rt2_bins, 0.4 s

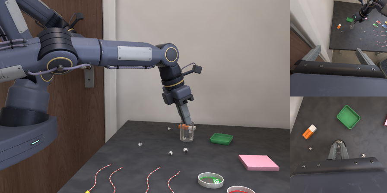R 607 266 68, 28 23 -93, 63 -78 0, 11. L 219 354 262, 77 10 -64, 14 -99 2, 110. Camera 772 -580 291, -34 93 -17, 94 34 1

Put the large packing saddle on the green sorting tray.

0 128 128 139 128 128 128 230 128 128 128 128 128 128 0
